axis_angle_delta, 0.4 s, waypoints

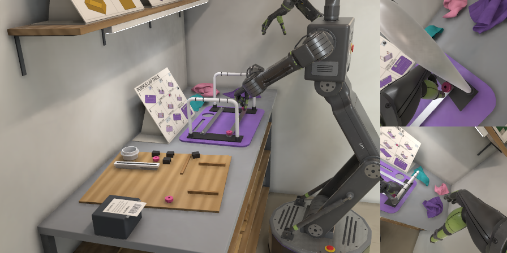R 353 -346 410, -1 0 -100, 100 -1 -1, 96, tips 15 -12 123, 21 106 124, 4 106 125, -13 107 122, -28 104 102. L 450 -118 44, -13 2 -99, -98 16 13, 4, tips -2 -35 124, 31 -62 126, 7 -44 69, -10 -42 62, -22 -41 55. Base. Camera -176 1847 742, 41 -84 -36, -91 -42 -5

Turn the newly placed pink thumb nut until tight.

right position: 0.0 0.0 0.0; rotation: -0.85 0.53 -0.04 0.1; thumb: 0.0 0.0 0.0; index: 0.0 0.0 0.0; ring: 0.0 0.0 0.0
left position: 0.0 0.0 -0.1; rotation: -0.91 -0.28 -0.30 0.2; gripper: 1.8; thumb: 1.3 1.2 0.0; index: -1.3 -0.8 0.0; middle: 0.0 0.0 -0.1; ring: 0.0 0.0 0.0; little: 0.0 0.0 0.0
base: 0.0 0.0 0.0
